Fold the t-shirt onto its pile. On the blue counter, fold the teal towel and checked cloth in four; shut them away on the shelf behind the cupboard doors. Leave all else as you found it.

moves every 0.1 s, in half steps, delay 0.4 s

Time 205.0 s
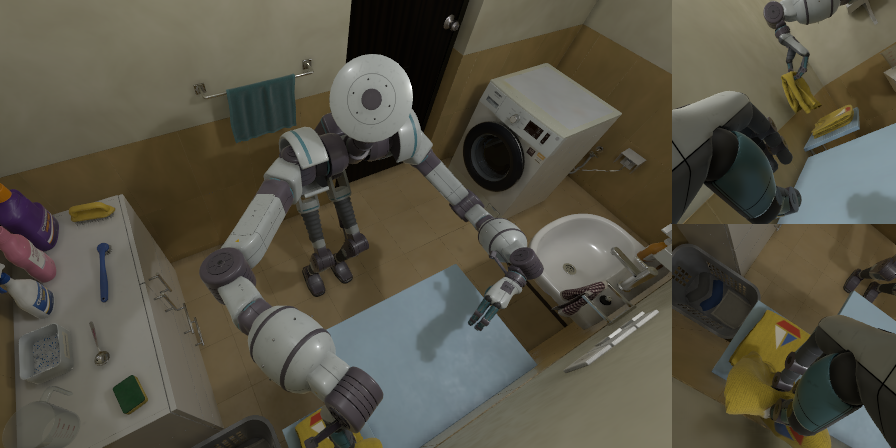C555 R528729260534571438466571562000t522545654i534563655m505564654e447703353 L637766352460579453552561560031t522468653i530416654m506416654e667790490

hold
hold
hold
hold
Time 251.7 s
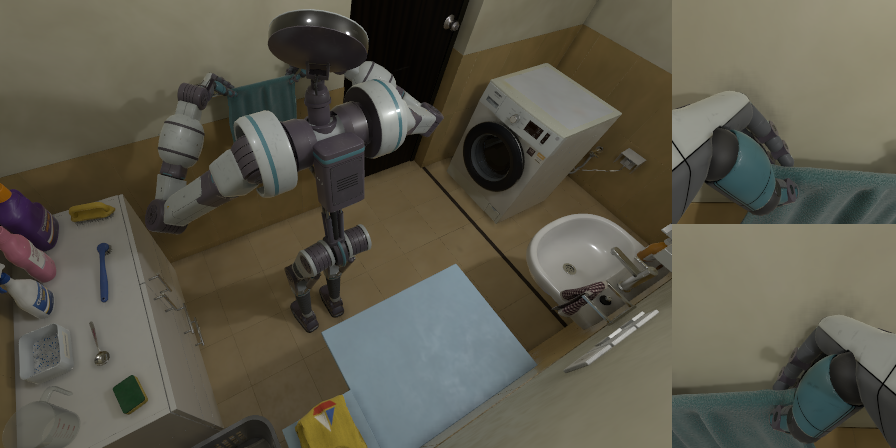C555 R465722611426563477462490592010t521539653i530573656m506564654e617735564 L405722577559564549558509419012t521459654i530423655m505429656e369755434

hold
R501496497 L499498498
R502494499 L501496497
R502492499 L501494497
R502490499 L501492497i500510497
R501488497 L501490497
R501486497 L500488496
R504484499t503515496 L500488496
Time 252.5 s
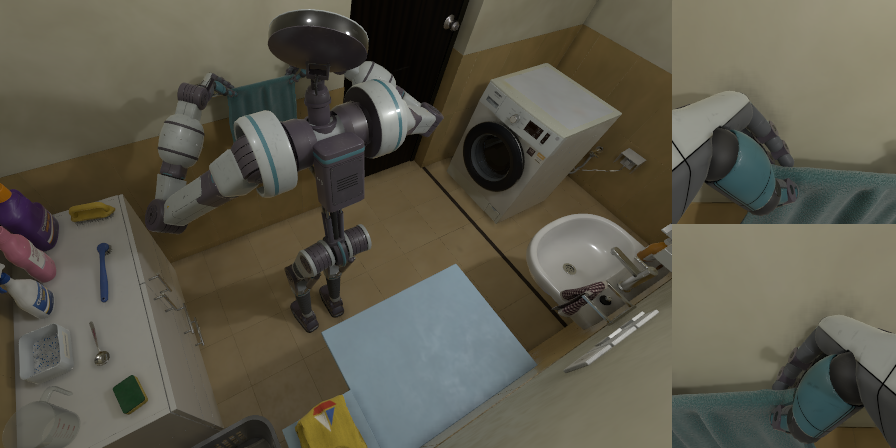C555 R465722611426563477463491592009t521539653i531573656m506564654e617736564 L405722577559564549558509419012t521459654i530424655m505429656e369755434

R504484499 L500488496
R506484498 L500490496i500508498
R505486496m501493497 L500490496m502511495
R504490499 L500494496t502485496
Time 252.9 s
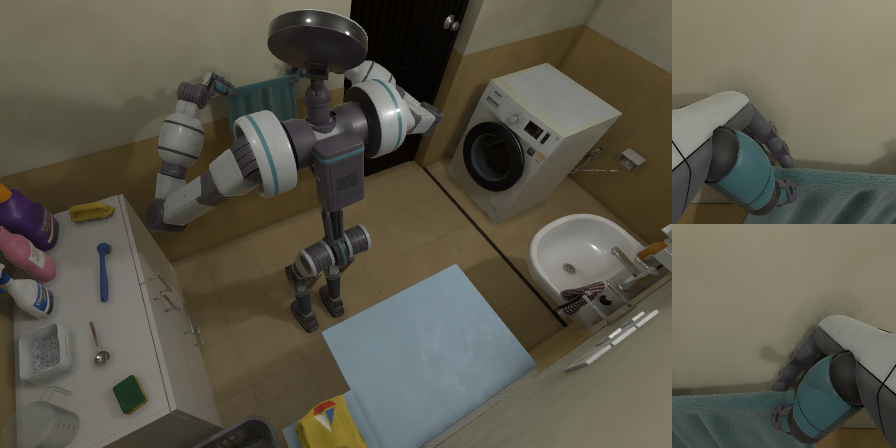C555 R465721611426564477462491592010t518538653i530572656m506565655e616735564 L405722577559564549558509419012t520459654i530425655m505428657e369755435

R502498499m501488495 L500498496500500500500
R502496499 L500500496
R501494497 L502498495
R502492499 L502496495
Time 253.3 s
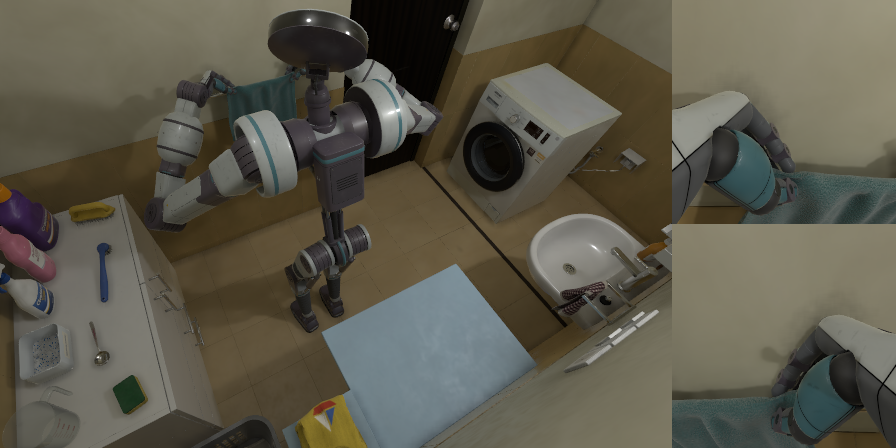C555 R465719611426563477462490592011t519537653i530566654m505571658e616734565 L405719577559564550558510419008t522456653i530431653m505423658e368754435

R502490499 L502496495
R502490499 L502496495i500504499
R501490497 L502494495
R501492497t501513497 L502494495
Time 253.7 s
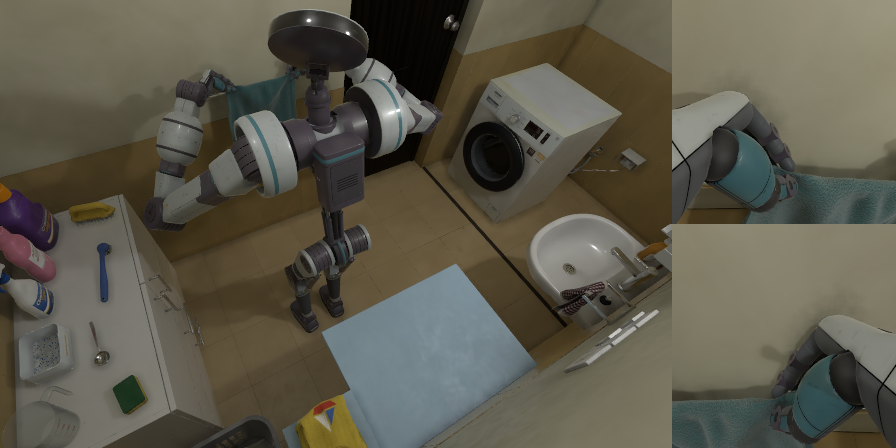C555 R465718611426563476462490592010t520538653i530565653m505572658e616734565 L404718577559563550558510419006t522453653i530431654m506424658e368754435

R500494496 L504494494i499505498m500513495
R502494495 L504494494
R502494493t501511497m501489495 L504494494
R502494493i499495498 L504496494
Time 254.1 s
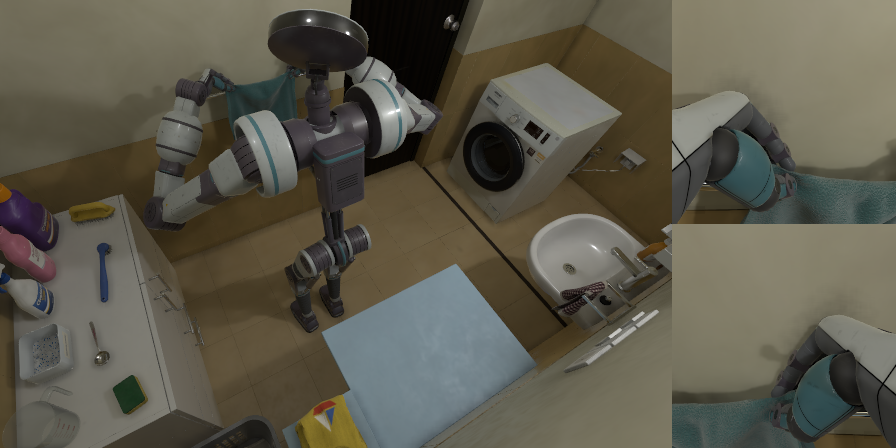C555 R465717611426563476462490592006t522542653i530564653m505572658e616734566 L404717577559563550558510419004t522452652i530430654m506425658e368753436

R502496495 L504498494
R502496495 L502498495
R502496495 L502496495
R500496496i500494498m500491496 Lt501492497i500506498
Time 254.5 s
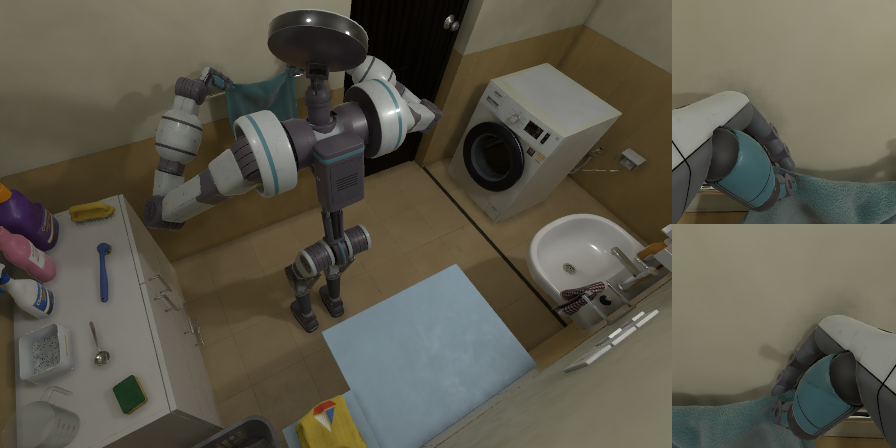C555 R465715611426563477462490592003t522544653i530565654m505569657e615733566 L404716577559563550558510419002t521452652i529430654m505428657e367753436

hold
hold
hold
hold
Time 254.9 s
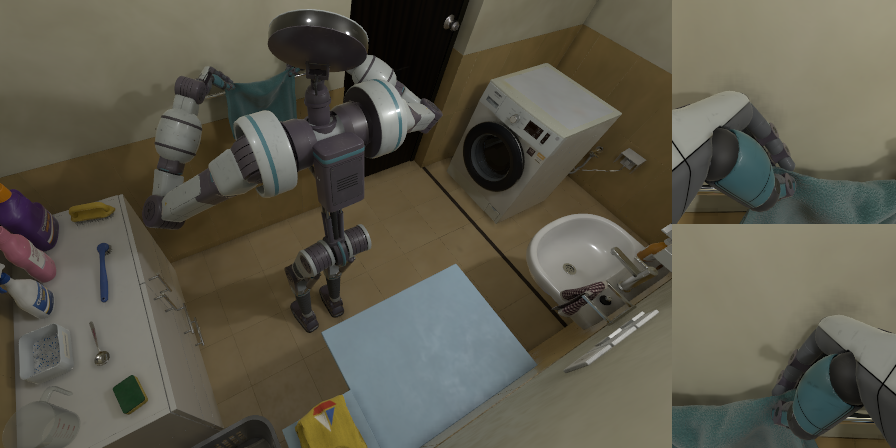C555 R465714611426563477462490592002t521544653i529566654m506567656e615733567 L404715577559563550558510419001t521452652i529429654m505431656e367753437

hold
R502502495
hold
hold
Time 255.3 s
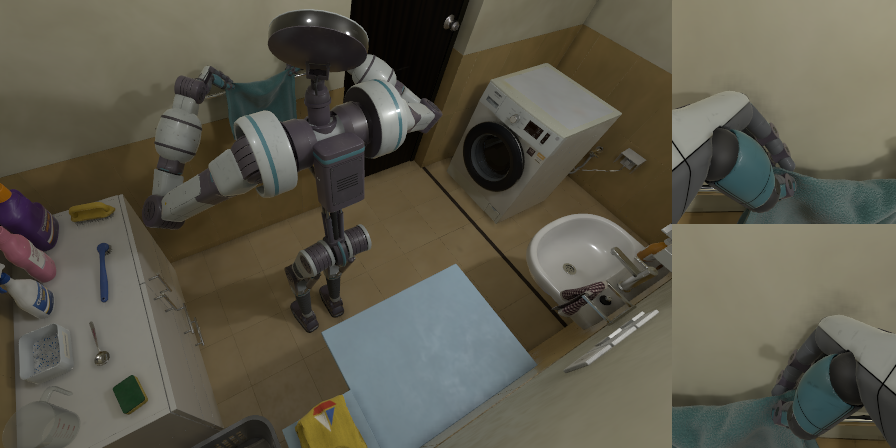C555 R465714611426563477462490592001t521544653i530566654m505565656e615733567 L404715577559563550558510419001t521452652i530430654m505431656e367752437

hold
hold
hold
hold
hold
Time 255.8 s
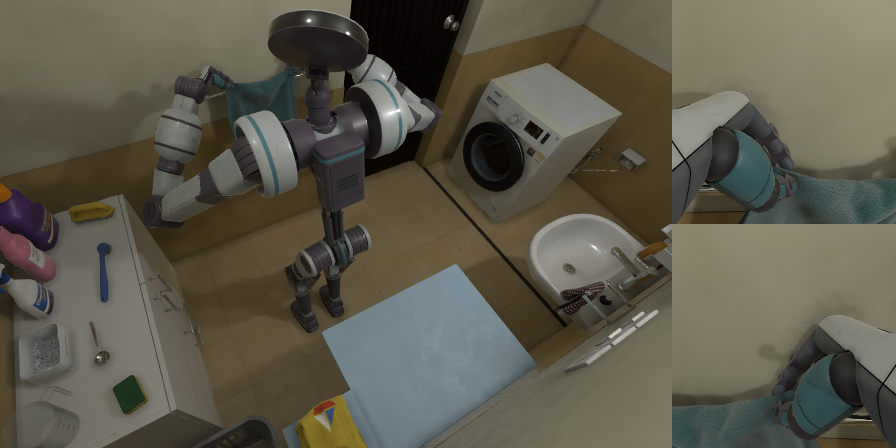C555 R465713611426563477462490592001t521544653i530566654m505565656e615733567 L404714577559563550558510419001t521452652i530430654m505432655e367752437

hold
R503490497 L501488497
R502474495497500499500t502517495i499489496m501491496 L501472497497500499500t502485495i500510497m501508496
R504454494495500498500t503524491i499485494m501489495 L500454496496500500500t503477491i500515494m501510495
R505440496495500498500t503525491i499484494 L500442496496500500500
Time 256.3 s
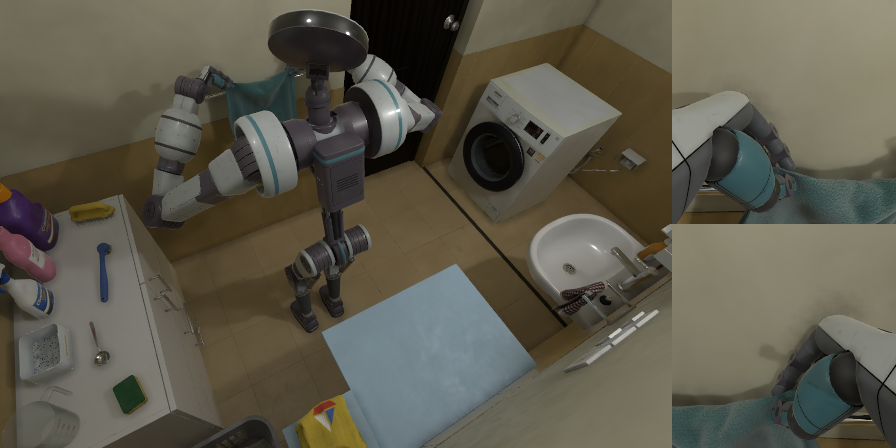C555 R465713611426563477462490592001t521544653i530566654m505565656e615733567 L404714577559563550558510419001t521452652i530430654m505432655e367752437

R505430496495500498500t503526490i500484493m502490495 L500432496495500498500
R505426496495500498500i500484493m502490495 L500426496495500498500t502477491i499515494
R505424496495500498500t503527490i500483493 L500422496495500498500m501510495
R505424496494500496500 L502422495495500498500
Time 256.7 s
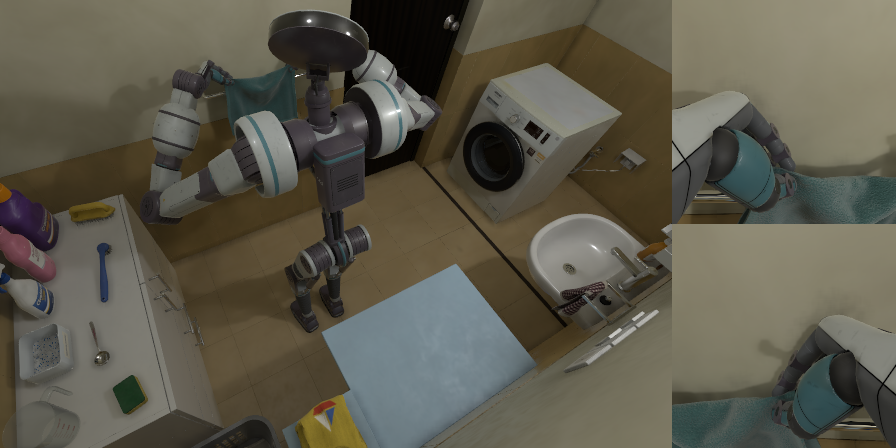C555 R466707610427563475462492592000t521544653i529565654m505562655e614731569 L405708576559564549558508419000t522451652i530430654m506433655e365750440

R506424493494500496500 L502424495493500498500
R505422492494500496500 L502424493493500498500
R505424490494500496500t503528490e477456534 L502424489492500497500
R505424485492500497500 L503424486492500495500
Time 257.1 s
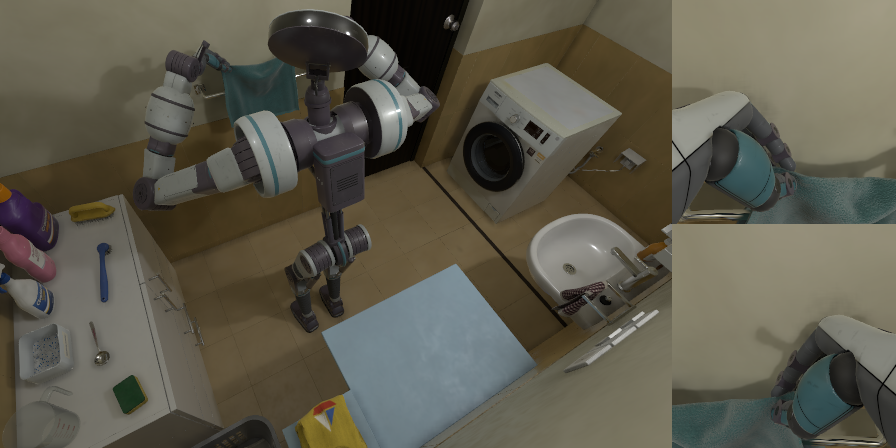C555 R467692609428564473462496592000t522544653i530564654m506562655e611724575 L405692575560564547558505419000t522451652i530430654m506433655e360742448

R506424483490500495500 L504424481492500495500
R507426480489500493500 L505426479490500495500
R507426478489500493500i498483492 L507428478487500494500
R507426478489500493500t503528489 L507428478487500494500
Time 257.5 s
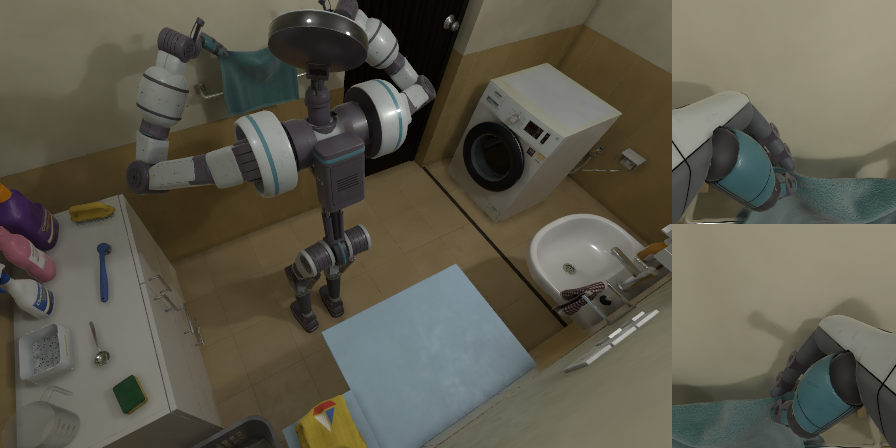C555 R468676607430565470462501593000t522544653i531564654m506562655e606716582 L406677573562565544558499419000t522451652i530430654m506433655e356731458

R507426478489500493500 L507426478489500493500
R508430476487500494500 L508428476489500493500
R510442464486500492500i496484493 L510444464487502494500e477426496
R515462454486500492500 L515464454485500493500e472434472
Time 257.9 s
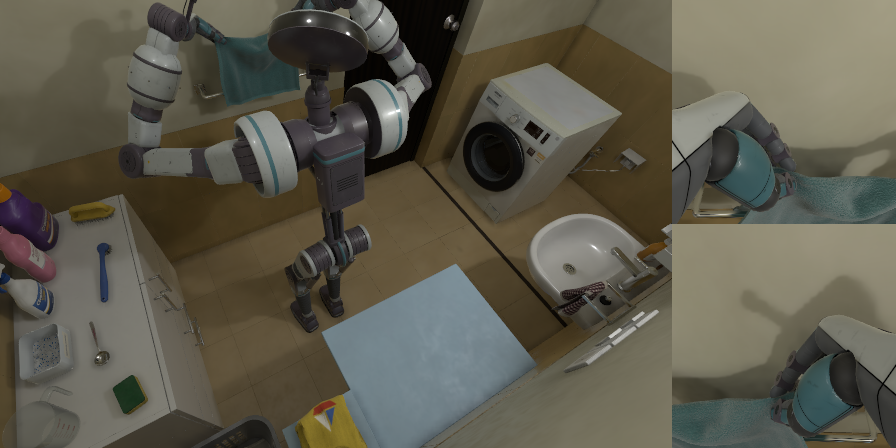C555 R469661602432565465462510592000t522544653i532564654m506562655e600707589 L407662568565566539558490419000t522451652i530430654m506433655e352719466

R516498447489500493500 L515500445487500494500t503476490e481474460
R518534446492500495500 L517534444492500495500e490516457
R518556452492500497500i498483492 L516556451494500496500
R517560459 L517560459495502498500
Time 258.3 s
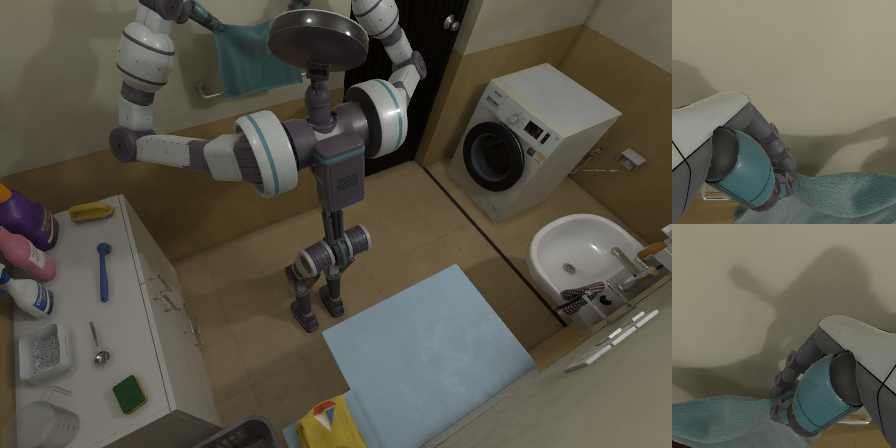C555 R472648596436565459463520591000t522544653i532564654m506562655e593697595 L409649562568566533557481420000t522451652i530431654m506433655e349705471

R513564467497498499500 L511564466
R509570473 L509570473497502499500
R506574481 L504574481
R502576489 L502576489
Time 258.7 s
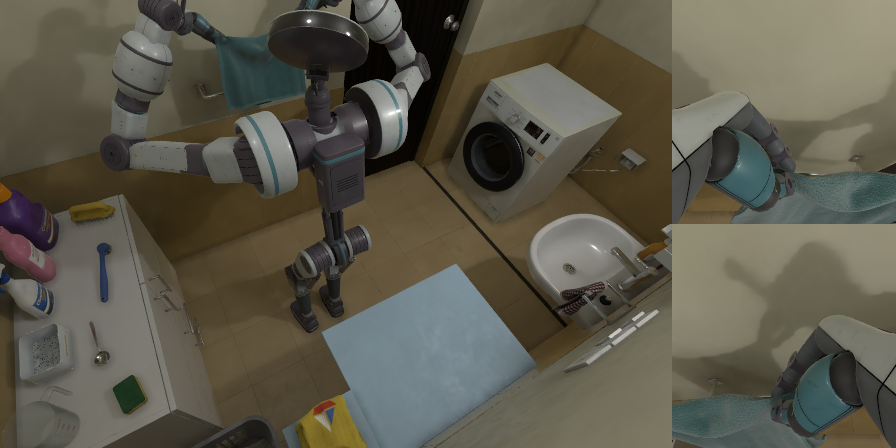C555 R475655585437564456464526590000t520544653i528564654m506562655e597698593 L413656551570565530557474422000t522451652i530431654m506433655e346705462

R500578494 L500576494500500500500e512554448
R500578496502500499500 L500576496e515554449
R501578497 L501578497501500502500
R500576496503500501500 L500576496503500501500
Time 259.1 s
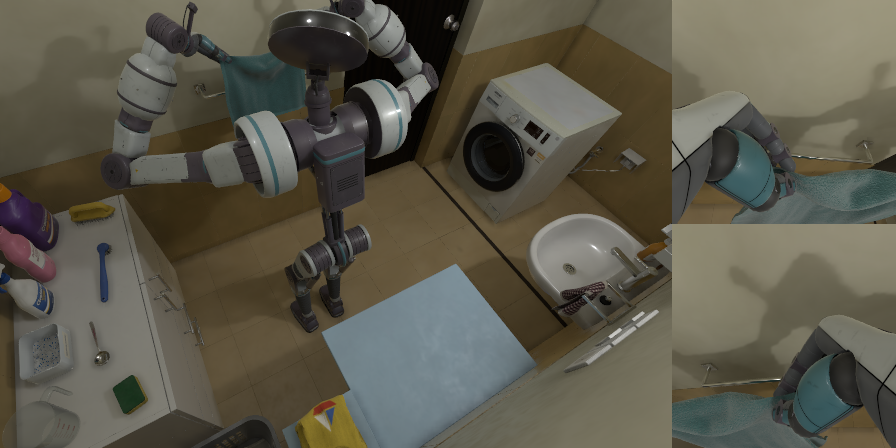C555 R477670580438564455464527589000t520544653i526564654m506562655e606704587 L415670546570565528556473422000t522451652i530431654m506433655e346714450

R500576496 L500578496503500501500
R502576493503500501500 L499578496503500501500
R500576496 L499576496
R500578496503500501500 L500576496503500501500e526542445
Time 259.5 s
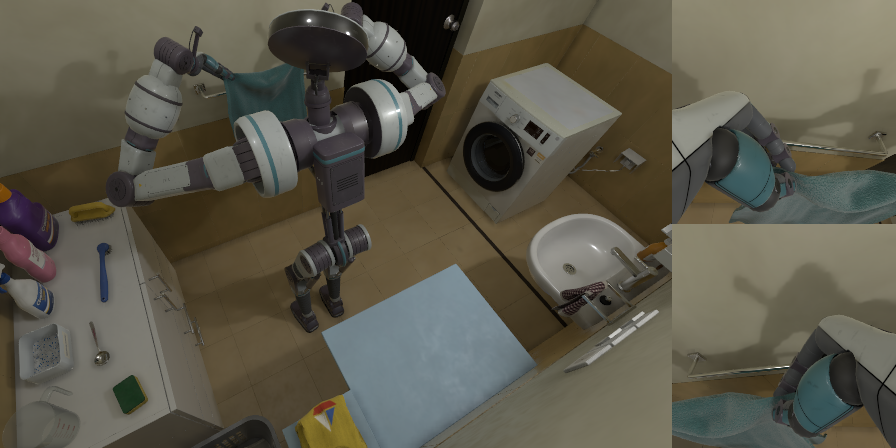C555 R477685579438565456464526589000t520544653i526564654m506562655e614711579 L415686545570565529556474422000t522451652i530431654m506433655e349725439

R501578497 L500576496e529542446
R502578495503500501500e526526462 L500578496503498501500e529540446
R502576495503500501500 L500576496503498503500e529534446
R502578493504500500500 L502578493
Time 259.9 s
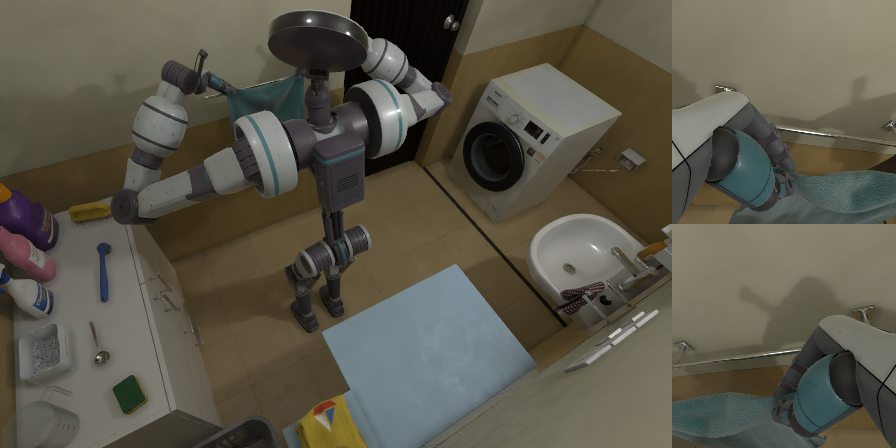C555 R477701578437565457464524590000t520544653i526564654m506562655e622716572 L415702545570565530556476421000t522451652i530431654m506433655e354733427

R503574490505500502500 L503574492505500502500
R506578487505500502500 L505578490505500502500
R508578486508500503500 L508576486508500503500
R508576486508500503500 L508574486508500505500
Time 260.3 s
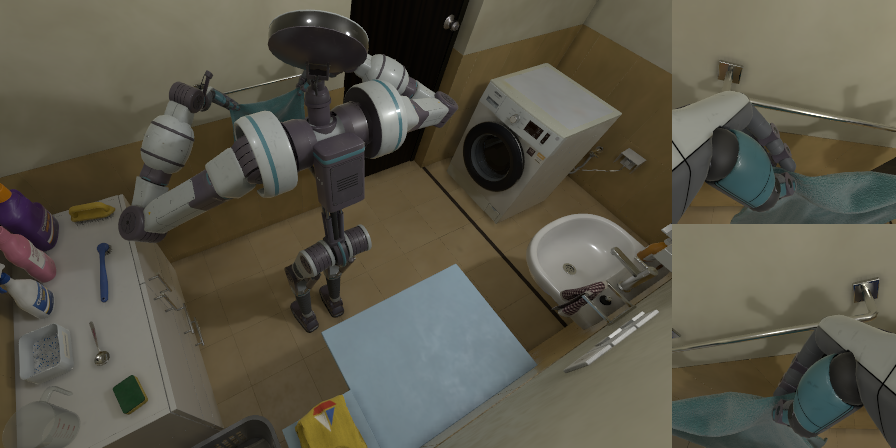C555 R477717578436565458463523590000t520544653i526564654m506562655e627721564 L415718544569565532557478421000t522451652i530431654m506433655e360742416

R507576485508500503500 L507576485508500505500
R507576485508500503500 L507574485508498503500
R509576484508500505500 L507574485508498503500
R509574484508500505500 L510574486508500505500
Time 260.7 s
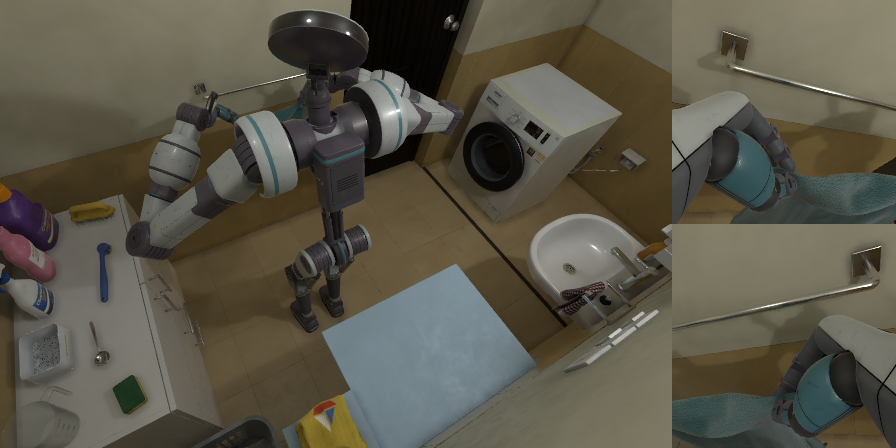C555 R478733576435565461463517591000t520545653i526564654m506562655e633725555 L416734542567565534557483420000t522451652i530431654m506433655e367747404

R509570484508500503500 L510572486508500505500
R506564487508500503500 L508566486506500504500
R505552490 L505552490505500502500
R503540492505502502500 L504538494505500502500
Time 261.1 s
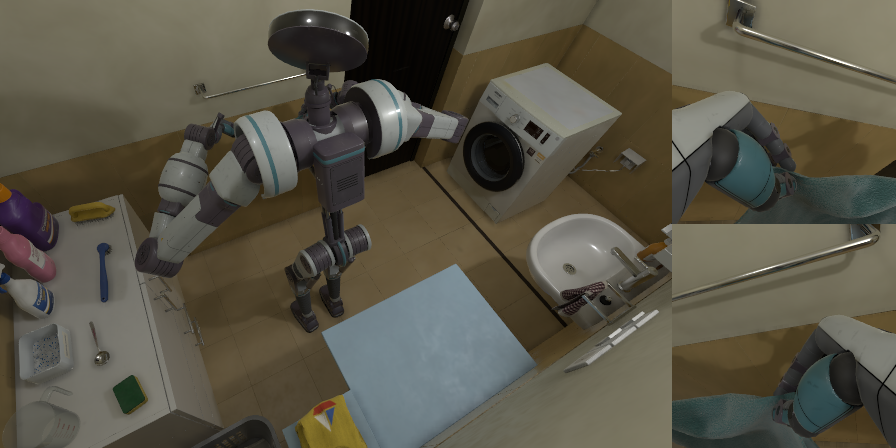C555 R480749573433565464462511592000t520545653i526564654m506562655e638729546 L417749539565565538558490419000t522451652i530431654m506433655e376752391

R503522497 L501522497
hold
hold
L500500500
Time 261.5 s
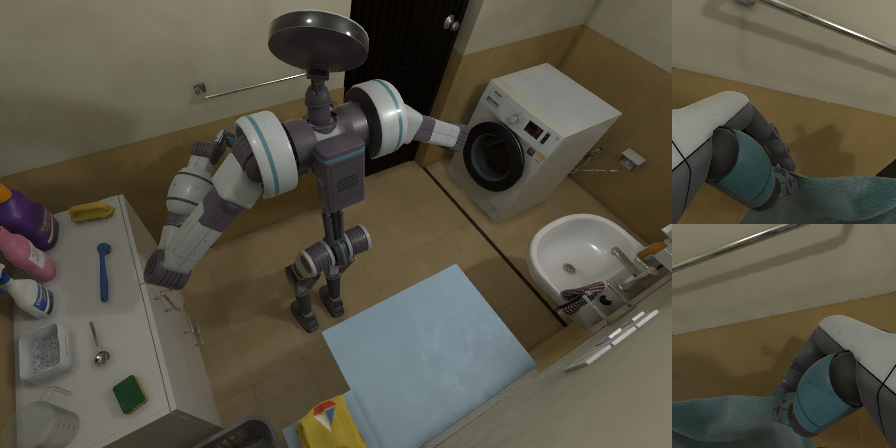C555 R481761571431565467462506592000t520545653i526564654m506562655e641734537 L418762537564565541558495418000t522451652i530430654m506433655e384755382

hold
hold
R500500500 L501498497
R498500501
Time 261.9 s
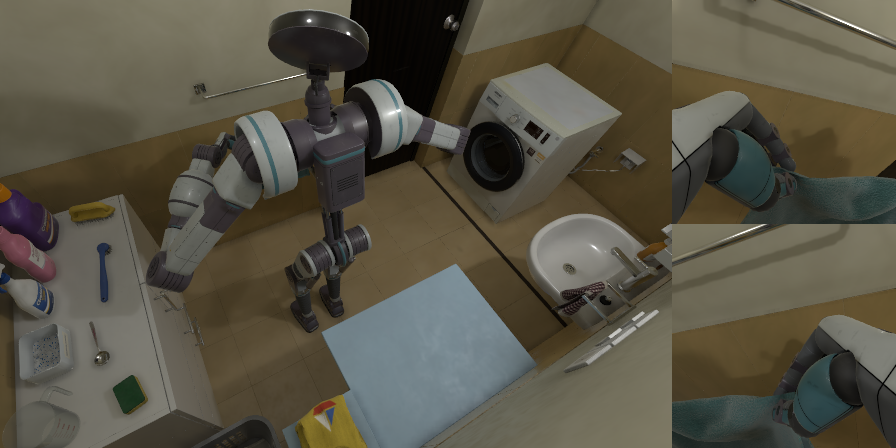C555 R481763570431565469463505593000t520545653i526564654m506562655e641735534 L418764537563565542558496418000t522451652i530430654m506433655e386756381

hold
hold
hold
hold
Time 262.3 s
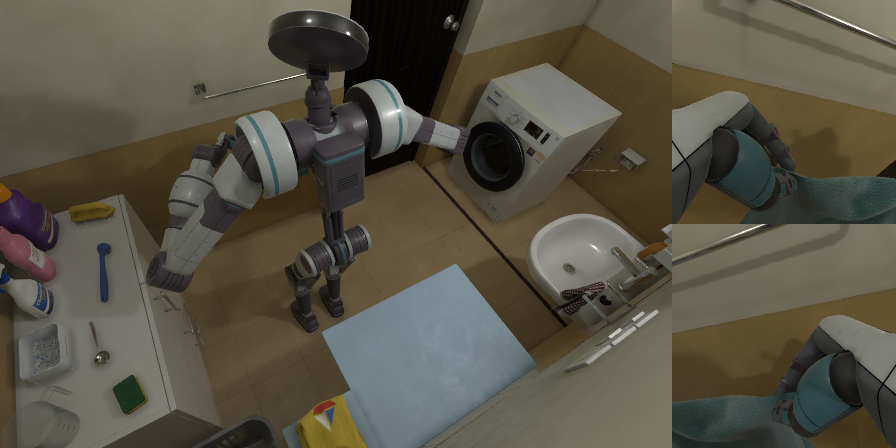C555 R481763570431565469463505593000t520545653i526564654m506562655e641735534 L419763536563565542558496419000t522451652i530430654m506433655e386756381

hold
hold
B500500499
B500500494
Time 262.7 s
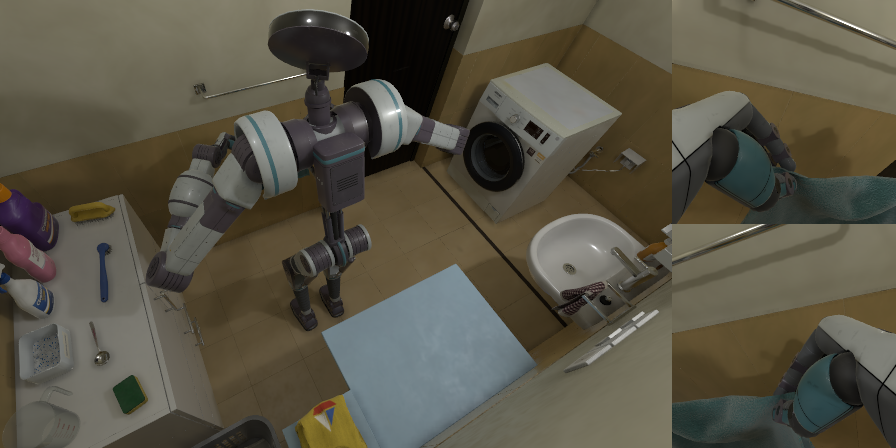C555 R481763570431565469463505593000t520545653i526564654m506562655e641736534 L419763536563565542558496419000t522451652i530430654m506433655e386756380

B501499487
B501498480
B502498473
B502498467
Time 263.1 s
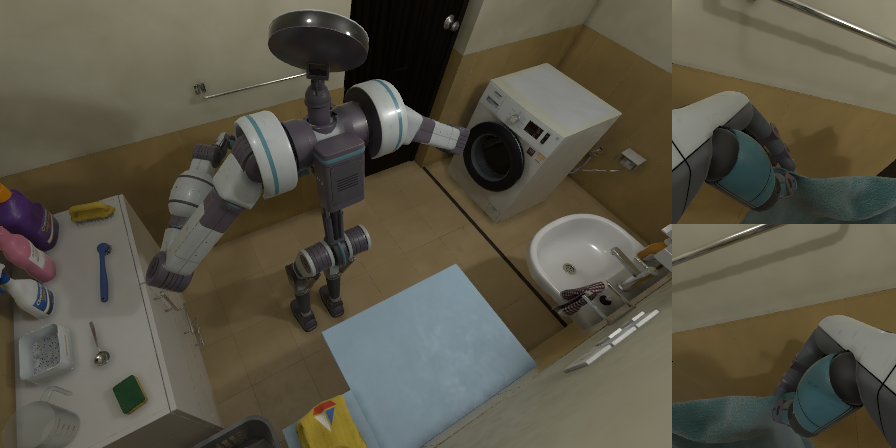C555 R481763571431565469463505593000t520545653i526564654m506562655e641736534 L419763536563565541558496418000t522451652i530430654m506433655e386756381

B503497460
B503497454
B503496447
Rm501489494 B503496442
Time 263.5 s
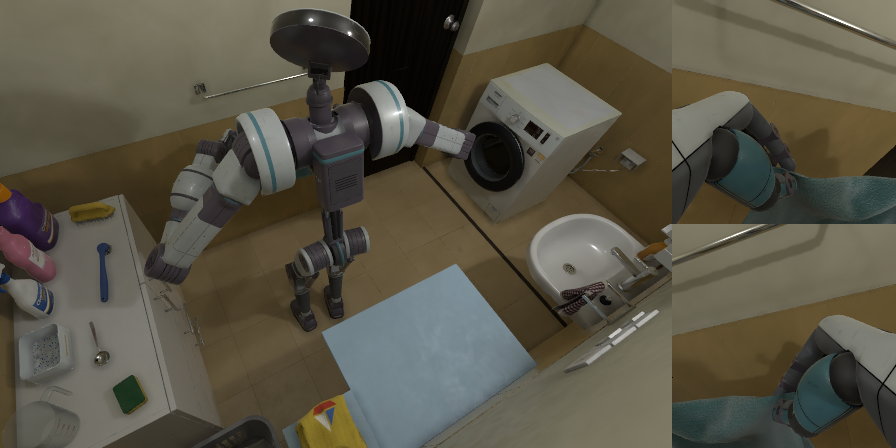C555 R489763573429565473469505595000t520545653i526564654m506562655e645736528 L425763543566565537552496415000t522451652i530431654m506434655e383756388

B504495437
B504495432
B504495428
B504495424
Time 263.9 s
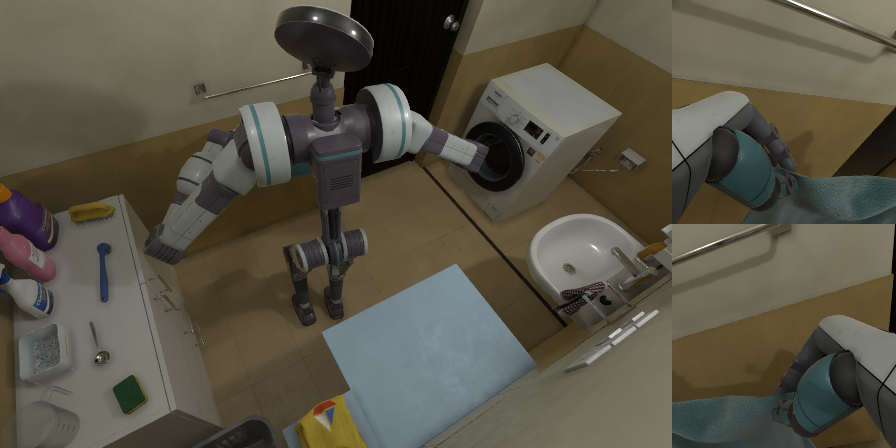C555 R506763576426565483482505598000t520545653i526564654m506562655e654736512 L438763555570565528540496409000t522451652i530431654m506434655e376756406

B505495420
B505494417
B505494415
B505493413
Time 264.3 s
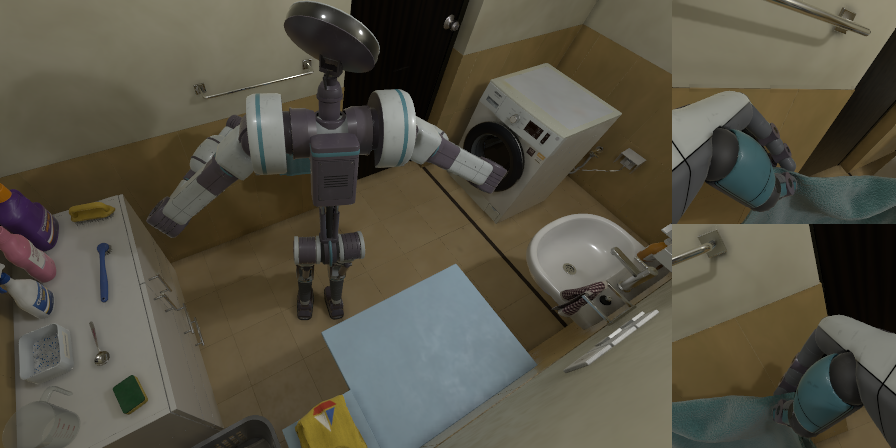C555 R532763576424565498502505600000t520545653i526564654m506562655e664736485 L461763569574565514521496402000t523452652i530431654m506434655e371756434

B505493411
B505493410
B505494410
B505494411
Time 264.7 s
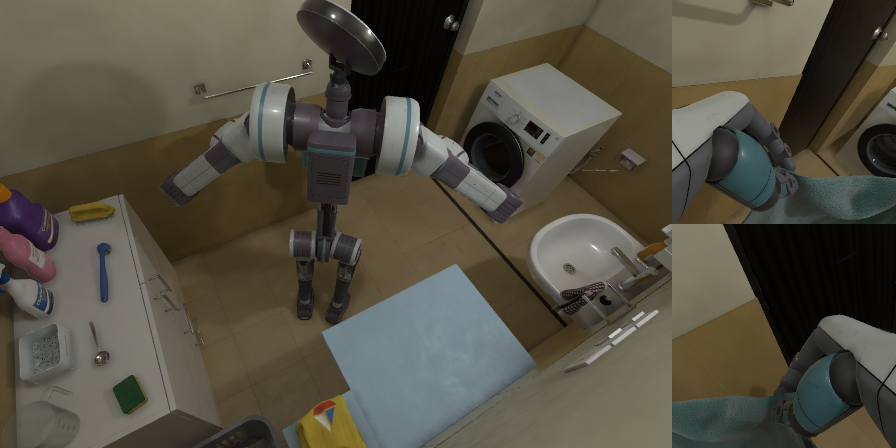C555 R562763570426565516525505597000t519545653i526564654m506563656e669736450 L492763580576565495498496400000t523452652i530431654m506435654e372756470

B505494412
B505494413
B505494414
B505494417
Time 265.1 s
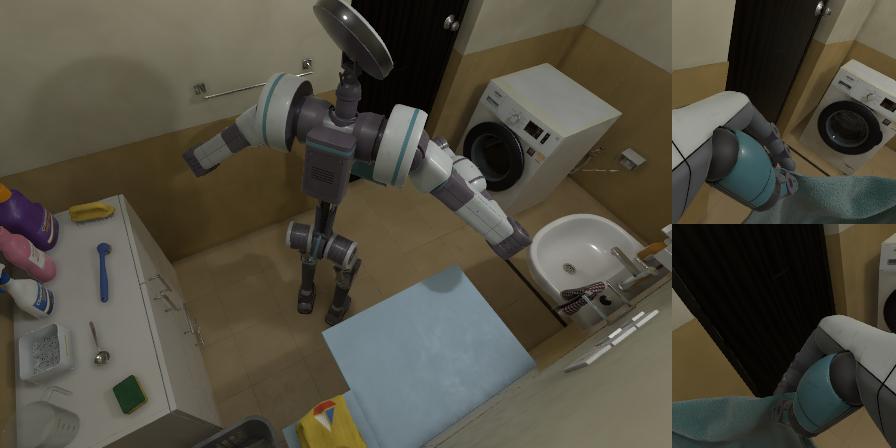C555 R592763555432565535549505587000t519545653i526564654m506563656e665736412 L527763583572565476472496404000t523452652i530431654m506435654e383756507

B505494420
B505494424
B504495428
B504495432
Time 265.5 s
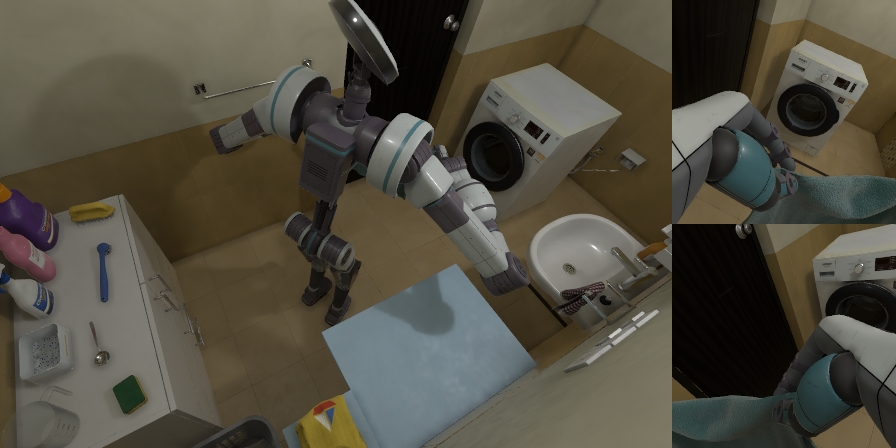C555 R617763534443565550569505572000t519545653i526564654m506563656e651736378 L560763577564565459449496414000t523452652i530431654m506435654e402756539

B503496437
B503496442
B503496448
B503497453
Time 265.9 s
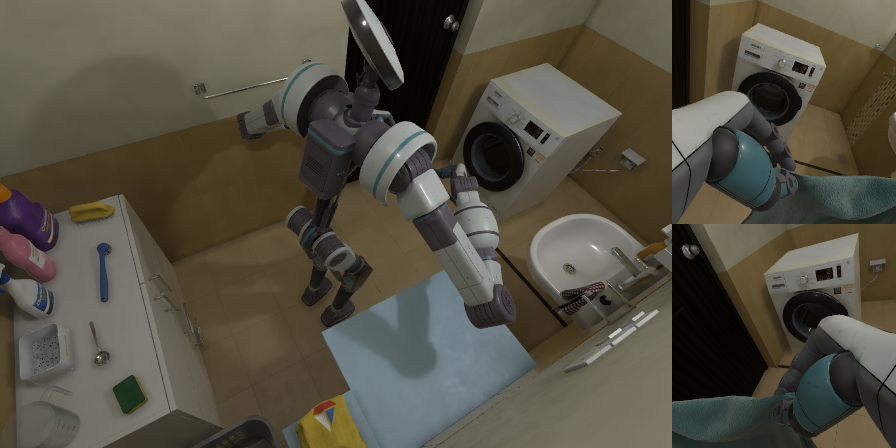C555 R633763512455565561583505556000t519545653i526564654m506563656e633736351 L587763566554565447432496427000t523452652i530431654m506435654e425756563

B503497460
B502498466
B502498473
B501499480
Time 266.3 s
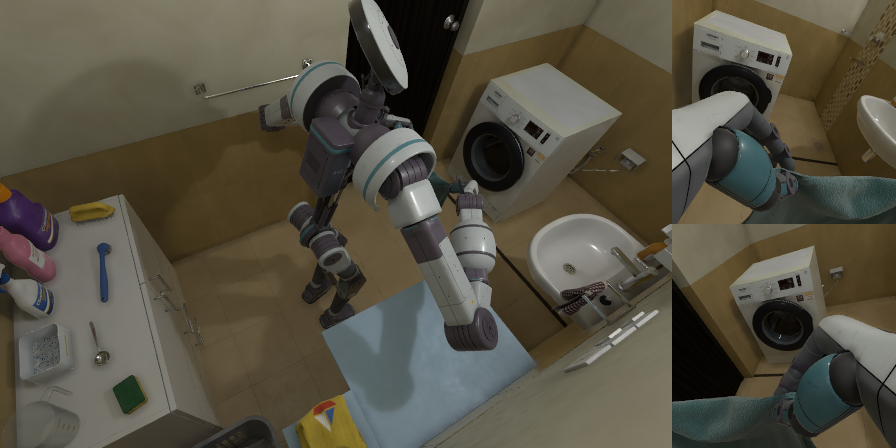C555 R642763493466565568591505541000t519545653i526564654m506563656e615736333 L605763553544565439421496439000t524452652i530431654m506436654e446756578

B501499487
B500500493
B502501492
B505505482
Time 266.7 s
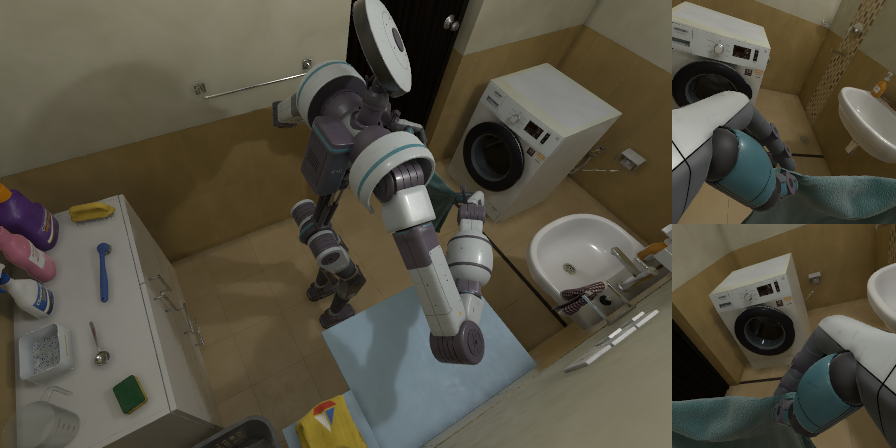C555 R646763481472565571594505533000t519545653i526564654m506563656e603736324 L615763545538565435416496446000t524452652i530431654m506436654e460756585

B510509466
B515513451
B519515439
B521517430
